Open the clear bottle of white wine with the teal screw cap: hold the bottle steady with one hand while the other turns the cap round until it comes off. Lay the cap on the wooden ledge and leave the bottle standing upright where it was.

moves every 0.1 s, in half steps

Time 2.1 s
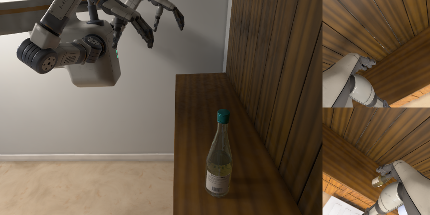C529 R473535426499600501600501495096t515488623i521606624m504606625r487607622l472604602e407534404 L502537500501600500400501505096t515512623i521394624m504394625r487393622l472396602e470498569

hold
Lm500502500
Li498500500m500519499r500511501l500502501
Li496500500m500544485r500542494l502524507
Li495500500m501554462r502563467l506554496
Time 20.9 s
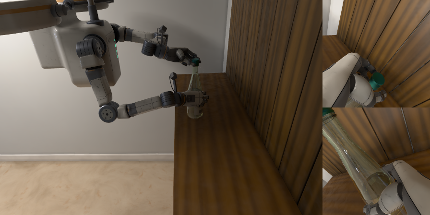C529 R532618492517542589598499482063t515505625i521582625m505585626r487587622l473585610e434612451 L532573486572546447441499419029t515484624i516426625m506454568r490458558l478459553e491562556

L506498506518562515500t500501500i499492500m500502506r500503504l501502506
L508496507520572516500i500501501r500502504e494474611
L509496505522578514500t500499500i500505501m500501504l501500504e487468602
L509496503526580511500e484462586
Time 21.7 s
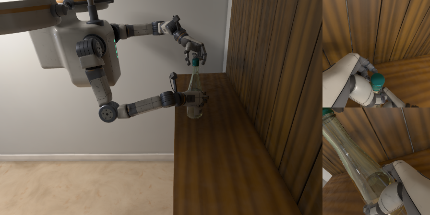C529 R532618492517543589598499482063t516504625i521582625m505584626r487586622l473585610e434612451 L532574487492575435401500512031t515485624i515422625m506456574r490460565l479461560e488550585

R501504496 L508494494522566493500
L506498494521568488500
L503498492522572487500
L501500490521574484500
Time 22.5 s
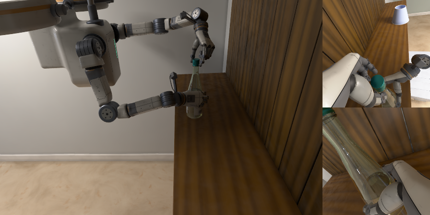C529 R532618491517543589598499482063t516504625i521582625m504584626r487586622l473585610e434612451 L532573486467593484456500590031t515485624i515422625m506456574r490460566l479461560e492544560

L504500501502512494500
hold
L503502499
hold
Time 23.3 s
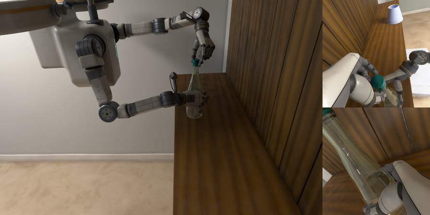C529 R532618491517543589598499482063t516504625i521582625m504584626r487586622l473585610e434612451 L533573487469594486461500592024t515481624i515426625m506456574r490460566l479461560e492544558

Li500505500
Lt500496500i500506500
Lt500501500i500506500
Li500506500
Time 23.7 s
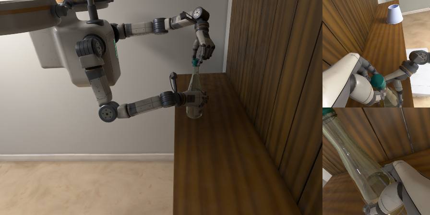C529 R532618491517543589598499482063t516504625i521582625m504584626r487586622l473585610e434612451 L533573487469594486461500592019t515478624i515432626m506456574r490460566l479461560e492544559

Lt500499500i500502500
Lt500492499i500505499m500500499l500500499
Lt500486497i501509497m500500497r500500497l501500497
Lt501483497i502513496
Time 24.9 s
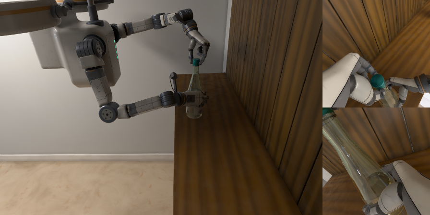C529 R532618491517543589598500482063t516504625i521582625m504584626r487586622l473585610e434612451 L533573487483594471413500549016t515477624i515434626m506456566r491459558l479460553e490538574

L496502501499420502500m500500497r499499499
L496502501501418503500
Ri499469493l500497501 L496502499502416501500
L495502496500416500500t503485496m500499499r500499499l500499499
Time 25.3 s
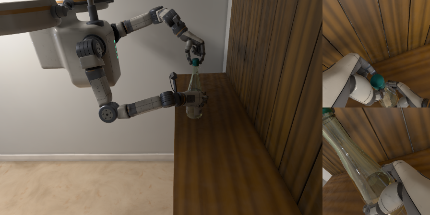C529 R532618491517543589598499482063t516504625i522581625m504584626r488586622l472585609e434612451 L532572488503594467400500491016t514476624i515434626m506456563r490458557l478459551e489530568

L495502496499416502500
L498502495499418502500
L498502495502422501500
L498502495501440503500e486496427
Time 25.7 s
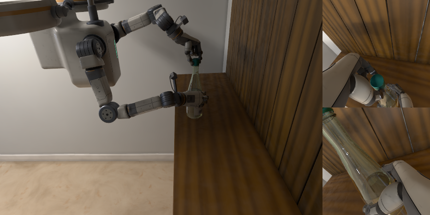C529 R532618491517543589598500482063t516504625i522581625m504584626r488586622l473585610e434612451 L532572487523594475424501435017t514476624i515434626m506455562r490458556l478458551e488528550

L498502495499462502500
Ri498469493l500498500 L499502497499482502500
L498502499499494502500
hold
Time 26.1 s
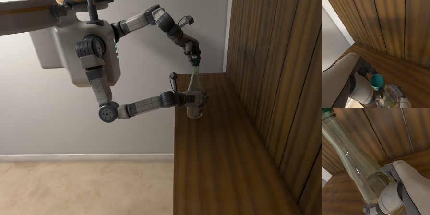C529 R532618491517542589598499482063t516504625i522581625m504584626r488586622l473585610e434612451 L532572487526594479437500422017t514476624i515434626m506455562r490458556l478458551e486528543

hold
L501500496t503488498i502512497r500499500
Rl501497500 Lt501496499i501505499
Lt500501500i500499500r500501500
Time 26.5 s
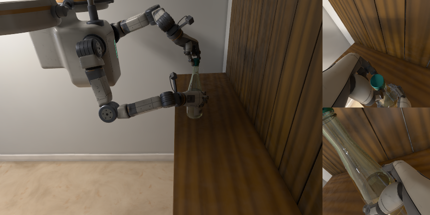C529 R532618491517542589598499482063t516504625i522581625m504584626r488586622l473585609e434612451 L532572487526594479437500422017t514477624i515434626m506455562r490457556l478458551e486528543

L501500498500502500500t500503500i500497500r500501500
Rl500496501 L502500501500516500500t500505500i500496500
L504500501500534500500t500510500i500488499m500501505r500501502l500500503
L507500505500560500500t501506500i500488499m500501506r500501506l500501503
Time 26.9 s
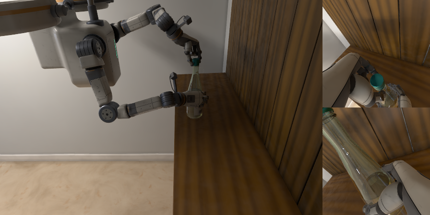C529 R532618491517542589598499482063t516504625i522581625m504584626r488586622l473584610e434612451 L532572487523594476427500431026t514482624i515427626m506455563r490458557l478458551e488527547

L508500503497586501500i500493499m500500506r500501505l501502506e513504600
L508500503497600501500i500499500m500500506l500501503e508514607
L508500503500606500500t500499500i500502500m500500505r500500502e504524597
L508500501498596499500m500501504r500500502l500500502e500526572
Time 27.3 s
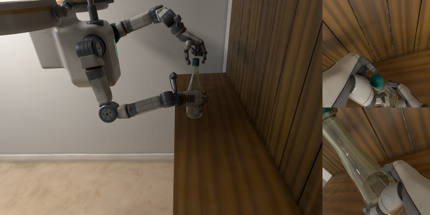C529 R532618492517543589598499482063t516504625i522581625m504584626r488586622l473584610e434612451 L532572487501594467400499496032t515485624i515421625m506456572r490459562l478460556e489530569

L507500498498582499500e502532543
L508500496498578499500r500500502
L508502496498578499500m500500501r500500502l500500501
L507502498500576500500r500500502
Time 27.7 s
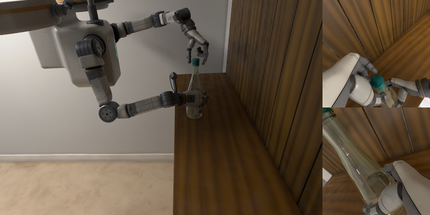C529 R532618491517543589598499482063t516504625i522581625m504584626r488586622l473584610e434612451 L533572487481594471415499553030t515485624i515422625m506457574r490459564l478460558e490538574

L505502498501566498500l501500501
L504502495499552497500
L503502497499532497500
Ll500501501
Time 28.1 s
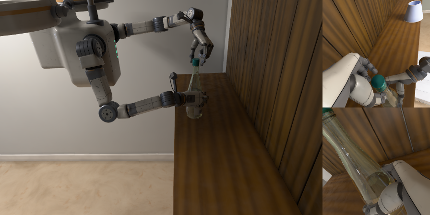C529 R532618491517543589598499482063t516504625i522581625m504584626r488586622l473584610e434612451 L533572487472594480441500581030t515485624i515422625m506457574r490459566l479460559e492543567

hold
L500500500502500501500
hold
L503500499500500500500t500499500i500501500
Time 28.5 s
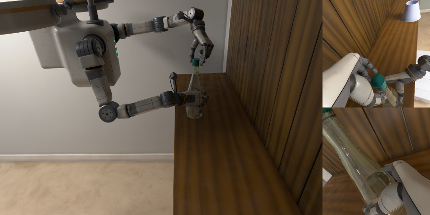C529 R532618491517543589598499482063t516504625i522581625m504584626r488586622l473584610e434612451 L533572487472594481442499582030t515485624i515422625m506457574r490459566l479461560e492543566

L502500501t500495500i500505500
L499498502
Lt500496500i500504500
L500498500t500496500i500504500
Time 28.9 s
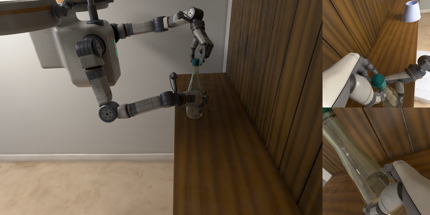C529 R532618491517543589598499482063t516504625i522581625m504584626r488586622l473584610e434612451 L533572487472594480442500582024t515480624i515426625m506457574r490459566l479461560e492543567

Rm501482496r500491500l501497500 Li500504500
Lt500496500i500504500
Lt500496500i500504500
Lt500501500i500504500
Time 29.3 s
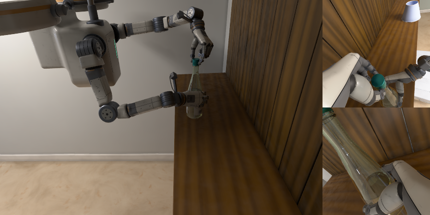C529 R532618491517543589598500482063t516504625i522581625m505584626r487586622l473584609e434612451 L533572487472594481442500582018t515477624i515431625m506457574r490459566l479461560e492543567

Li500504500
Lt500496499i500502499
L500500500500492500500t501489498i501507498m500500497r500500498l500499498
L500500500500482500500t501484497i502512497r500500497l501500497e497488520
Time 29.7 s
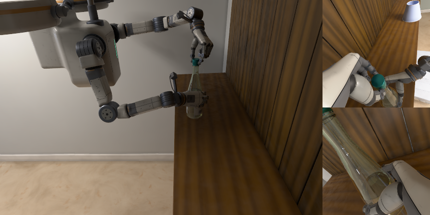C529 R532618491517543589598499482063t516504625i522581625m505584626r487586622l473584609e434612451 L533572487472594480440500580017t515476624i515432625m506457574r490459565l479461559e492543568

L499500502500462500500t501486497i502513497m500500497l501499497
L499500502500440500500m500500497r500500497l501499497
Rr500492499l501496501 L497500503500428500500m500500497r500500497
L496502501500426500500t503487497m500500497l500500498
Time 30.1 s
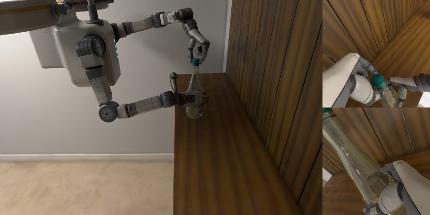C529 R532618491517543589598500482063t516504625i522581625m505584626r487586622l473584609e434612451 L532572488483594471414500551015t514475624i516433625m506456569r490459561l479460555e490537575

L496502501499424502500m500500497r500500497l500500498e497476490
L496502499499420502500
L496502499499416502500m500500497r500499497l500499498
L497502497501412503500
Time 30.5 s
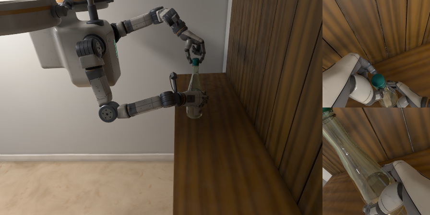C529 R532618491517543589598499482063t516504625i522581625m505584626r487586622l473584610e434612451 L532571488502594466400500494015t514475624i516433625m507456566r491459558l479459553e490531569

L497502497501412503500
L498502495502414501500t503487497m500499498r499499499l500499499e489478405
L498502495502414501500
L496502494500416500500
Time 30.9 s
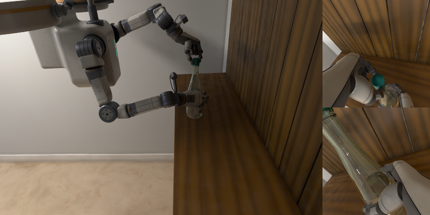C529 R532618491517543589598500482063t516504625i522581625m505584626r487586622l473584610e434612451 L532571488523594474424500435016t515475624i516433625m507456563r490458557l478458552e488527550

L496502494500426500500m500499499r500499499l500500499
L498502495499448502500
L501502498499466502500
L503498499
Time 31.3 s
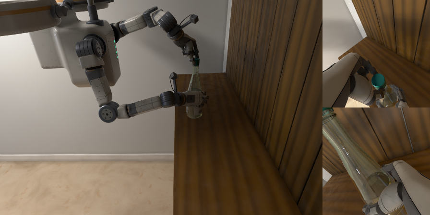C529 R532618491517543589598499482063t516504625i522581625m505584626r487586622l473584610e434612451 L531571487531594485458500409016t516475624i516433625m506455562r490457556l478458551e484529534

L503492499
L501484498500500500500
L500478500
L503472499e489476496
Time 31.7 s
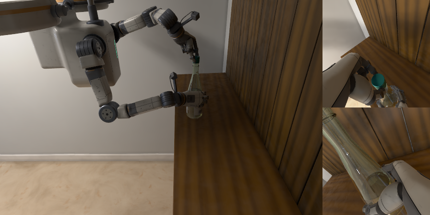C529 R532618491517543589598500482063t516504625i522581625m505584626r487586622l473584610e434612451 L531568487531594486460500409016t516475624i516433625m506455562r490457556l478458551e483528533

L503468499
L501468498
L501476498
L503486499
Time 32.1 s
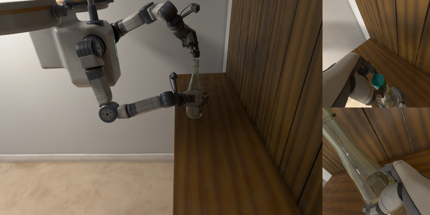C529 R532618491517543589598499482063t516504625i522581625m505584626r487586622l473584610e434612451 L531561487531594486460500409016t516475624i516433625m506455562r490457556l478458551e481524532

hold
hold
hold
hold
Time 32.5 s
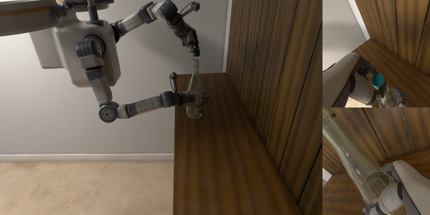C529 R532618491517543589598500482063t516504625i522581625m505584626r487586622l473584610e434612451 L531561487531594486459500409016t516475624i516433625m506455562r490457556l478458551e481523532

hold
L504502499
hold
hold
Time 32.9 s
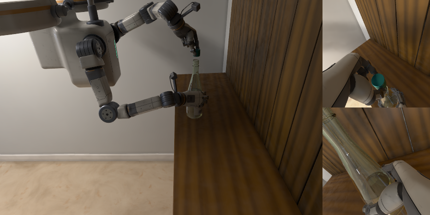C529 R532618491517543589598499482063t516504625i522581625m505584626r487586622l473584610e434612451 L532561487531594486459500409016t516475624i516433625m506455562r490457556l478458551e481524532

L500502513500504500500
R501502498 L501502532500508500500
R500494500 L503510563500516500500
R501484498r501491500l500497501 L503524582500522500500e525484615
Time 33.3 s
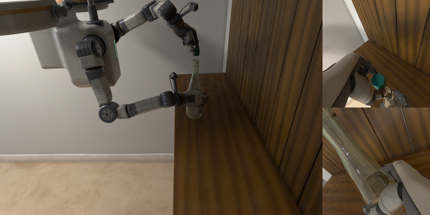C529 R532618491517543589598500482063t516504625i522581625m505584626r487586622l473584610e434612451 L532562495530594484453500412016t516475624i516433625m507455562r490457556l478458551e485523544

R502468484500504500500 L501546585500526500500e515486618
R502454465501510498500 L498564578502528501500e510506608
R503460439501516498500 L494578564502526501500e510528591
R500478422501518498500r500492499l501497500 L496590552499524502500
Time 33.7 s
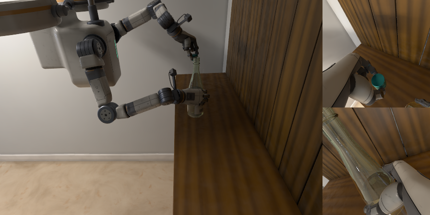C529 R533612484523543588597500475063t514505625i521581625m505585626r488587622l472585610e433611448 L532575511527594478437500423016t516475624i516433625m506455562r490457556l478458551e488524567

R502488411501522498500 L499596540500522500500
R502492411500522500500 L499600533500522500500
R502492411500522500500 L498602529500520500500
R501494413500522500500t504551491l501496501 L498602523500518500500
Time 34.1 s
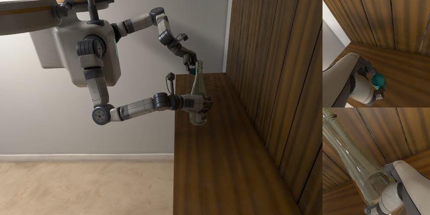C529 R534611464537542583591500459063t513505624i521581625m505585626r487587622l472585609e429610443 L532597519522594474425500434016t516475624i516433625m506455562r490457556l478458551e489535579

R501494413498524499500 L498604518500518500500
R502492411498524499500 L499604515500518500500e501552515
R501496415499522502500 L499602510500514500500e504550501
R501494413500522500500 L499600508500508500500e501554496
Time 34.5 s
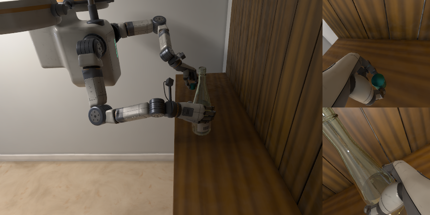C529 R535611445551542575583500444063t513505624i521581625m505585626r487587622l472585610e427609440 L532620522518594472417500444016t516475624i516433625m506455562r490457556l478458551e489547582

R501494413500522500500t505551491i498469493r501491500 L498590506e501554492
R501492413498522499500 L497570501e500544489
R501494413497524501500 L497550501e499534491
R502496416499522502500 L499530502501500498500e497528497
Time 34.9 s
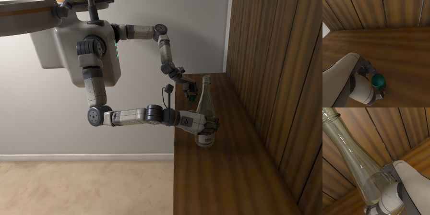C529 R536611426563542566572500431063t514505625i519582625m504584626r487586622l472584610e428608437 L532637522518594471416499446016t516475624i516433625m506455562r490457556l478458551e489557579

R501494413500524500500 L497522501
R501492415500524500500 L499518502
R501494415499522502500 L499516502
R503494414497522501500 L497512501
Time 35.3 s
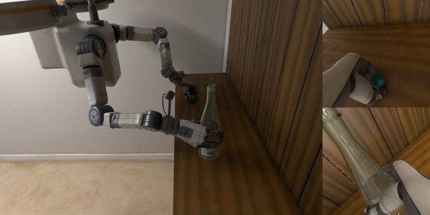C529 R538611406573542554560501420063t514505625i519582625m504584626r487586622l472584610e431605433 L532641523518594472416500446016t516475624i516433625m507455562r490457556l478458551e489561579

R503496414498524499500
R503496414500524500500
R502496416499522502500
R502498418499522502500
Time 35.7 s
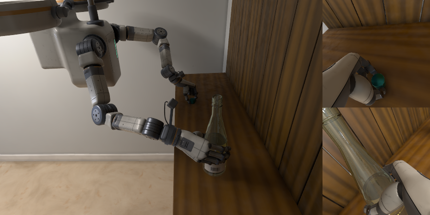C529 R539612387581542541545500411063t514505625i519582625m504584626r487586622l472584610e436601430 L532641523519594471416500446016t516475624i516433625m507455562r490457556l478458551e489562579

R502504429500520500500
R503510444500516500500
R501520467497510501500
R500526487
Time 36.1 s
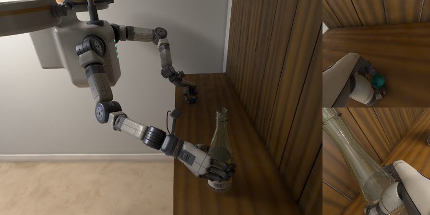C529 R540615374585542531534500406063t514505625i519582625m504584626r487586622l472584610e441598428 L532641522519594472416500446016t516475624i516433625m506455562r490457556l478458551e489562579

R500522500499502502500
R499512502
hold
Lt500487497
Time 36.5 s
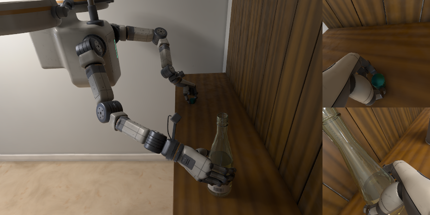C529 R540618374586542530533499406063t515505625i519582625m504584626r487586622l472584610e441598428 L532641523519594471416500446016t516475624i516433625m506455562r490457556l478458551e489562579

hold
hold
R500508500t501527499i500483498m500491499r500496500l500499500 Lt500494499i501506499
R500508500t499500500i500499500m500499500r499500500l499500500 Lt501500500i500501500
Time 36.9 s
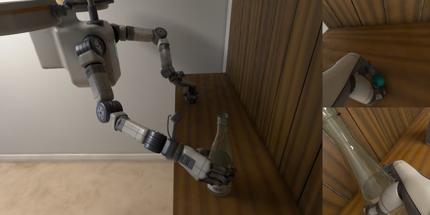C529 R540618374586542530533499406064t517504625i520582625m504584626r487586622l472584610e442598428 L532641523519594471416500446016t516475624i516432625m507455562r490457556l478458551e489562579

Rt499498500i500502500m500502500r500502500l500501500 Lt500502500i500498500
Rt499497500i499504500m500504500r500505500l500504500 Lt500504500i500496500
Rt499493500i499515499m500514499r501511500l501509498 Lt499510500i499489500m500501503r500501502l500501501
Rt498487498i500521499m500521499r500516499l500516494 Lt498517500i499482500m500501506r500503503l501503503
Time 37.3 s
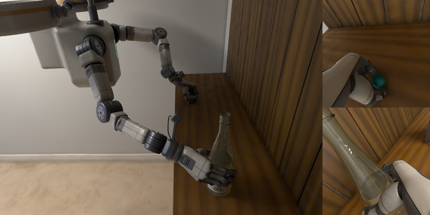C529 R540619374585542530533500406078t517497624i519589625m504591626r487592623l472589609e442598428 L532641523519594471416500446021t517478624i516429625m507455563r490458556l478458551e489562579

Rt498487497i501514499m500516499l500514493 Lt498518500i499481500r500502506l500501504
Rt499492497i502507499r500509499l500510495 Lt498515499i499484499m500500506r500501504l500501503
Rt500497499 Li499490499m500500505r500500503l501501506
Rt500502501 Lm500501505r500500502
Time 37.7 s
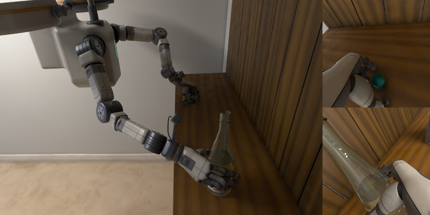C529 R540619374585542530533500406096t515484621i521604625m504607625r487606622l472603603e442598428 L532641523519594471416500446048t516495624i515409624m507456571r490460562l478461556e489562579

L498504499t499495501i500507501r500500504
Rt500503501 Lt500486501i501515501m500500499r500500501l500499499
Lt500480500i501521500m500500497r500499497l501500497
Rt500502501 Lt500483499m500500497r500500497l501500497
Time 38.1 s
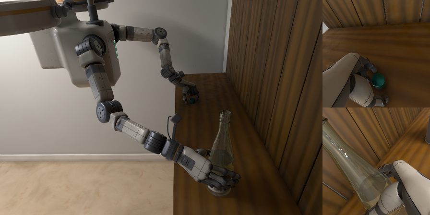C529 R540619374585542530534500406096t515487623i521606624m504607625r487607622l472604602e442598428 L532641522519594471416500446034t516488624i516421625m507456572r490460563l479461558e489562579

Lm500500497r500500497l501500497
Lt499498500i500499500m500500497r500500497
Lt499504501i500495501m500500497l500500498
Lt499506501i500494501m500500497r500499498l500499498
